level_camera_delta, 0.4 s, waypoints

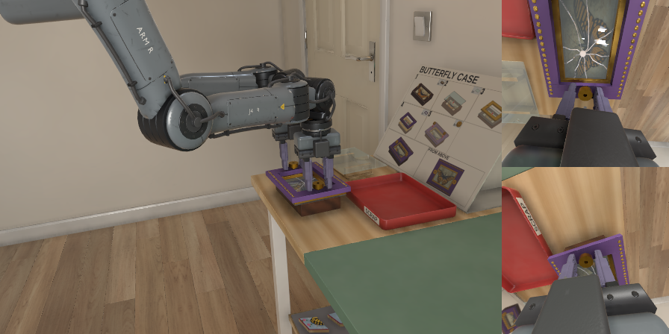R 121 403 949, 0 100 0, -99 0 -13, 36. L 77 403 1099, 0 100 0, -99 0 -13, 36. Base. Camera 474, -3 35 94, 100 9 0

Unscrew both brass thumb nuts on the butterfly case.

R500500501499588500500 L501499500500588500500 B500500500
